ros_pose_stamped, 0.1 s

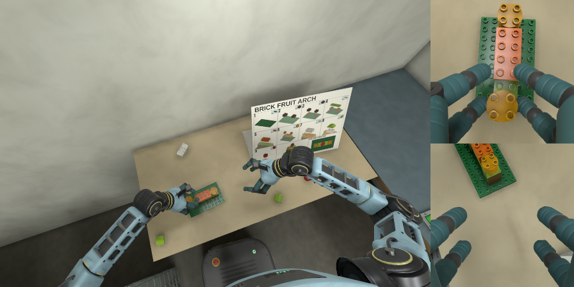R 403 -89 950, 15 55 -82, 97 -25 0, 63, tips 19 -40 131, 19 40 131, -19 40 131, -19 -40 131. L 402 142 880, 13 -51 -85, -97 -24 0, 19, tips 19 18 131, 19 -18 131, -19 -21 132, -19 21 132. Base. Camera 205 72 1708, 44 -8 -89, -24 -97 -3
right_pose: {position: {x: 0.4029, y: -0.0894, z: 0.9498}, orientation: {x: -0.755, y: -0.582, z: -0.238, w: 0.183}}
right_gripper: {position: 0.0635}
right_thumb: {thumb_x: 0.0186, thumb_y: -0.0398, thumb_z: 0.1313}
right_index: {index_x: 0.0186, index_y: 0.0399, index_z: 0.1311}
right_middle: {middle_x: -0.0186, middle_y: 0.0401, middle_z: 0.1310}
right_ring: {ring_x: -0.0186, ring_y: -0.0400, ring_z: 0.1312}
left_pose: {position: {x: 0.4024, y: 0.1418, z: 0.8798}, orientation: {x: 0.756, y: -0.595, z: 0.216, w: 0.167}}
left_gripper: {position: 0.0195}
left_thumb: {thumb_x: 0.0186, thumb_y: 0.0178, thumb_z: 0.1307}
left_index: {index_x: 0.0186, index_y: -0.0179, index_z: 0.1307}
left_middle: {middle_x: -0.0186, middle_y: -0.0212, middle_z: 0.1318}
left_ring: {ring_x: -0.0186, ring_y: 0.0212, ring_z: 0.1317}
base: {forward: 0.0000, left: 0.0000, turn_left: 0.000}

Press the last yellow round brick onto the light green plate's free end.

right_pose: {position: {x: 0.4027, y: -0.0891, z: 0.9499}, orientation: {x: -0.755, y: -0.582, z: -0.238, w: 0.183}}
right_gripper: {position: 0.0636}
right_thumb: {thumb_x: 0.0186, thumb_y: -0.0400, thumb_z: 0.1313}
right_index: {index_x: 0.0186, index_y: 0.0405, index_z: 0.1309}
right_middle: {middle_x: -0.0186, middle_y: 0.0394, middle_z: 0.1314}
right_ring: {ring_x: -0.0186, ring_y: -0.0404, ring_z: 0.1310}
left_pose: {position: {x: 0.3981, y: 0.1383, z: 0.8702}, orientation: {x: 0.742, y: -0.611, z: 0.210, w: 0.177}}
left_gripper: {position: 0.0199}
left_thumb: {thumb_x: 0.0186, thumb_y: 0.0179, thumb_z: 0.1307}
left_index: {index_x: 0.0186, index_y: -0.0182, index_z: 0.1308}
left_middle: {middle_x: -0.0186, middle_y: -0.0053, middle_z: 0.1258}
left_ring: {ring_x: -0.0186, ring_y: 0.0052, ring_z: 0.1257}
base: {forward: 0.0001, left: 0.0001, turn_left: 0.000}
